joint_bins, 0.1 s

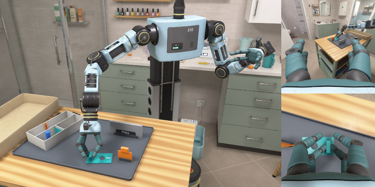R joints -1 66 -3 75 62 -48 100, 490 -617 43, 50 -19 -85, -35 -94 0, 26, tips 19 -21 131, 19 21 131, -19 12 133, -19 -11 133. L joints 3 16 23 125 -79 88 -137, 415 171 321, 32 -95 -7, -95 -32 0, 112, tips 19 66 131, 19 -66 131, -19 -66 131, -19 66 131. Torso joints 781. Base. Camera 1294 -687 687, -85 31 -43, 35 94 -1

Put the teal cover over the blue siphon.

122 133 134 134 128 125 136 59 128 128 128 128 128 128 128 128 128 128 128 128 128 128 128 128 128 128 128 255 128 128 128 128 128 128 128 128 128 128 128 128 128 128 128 128
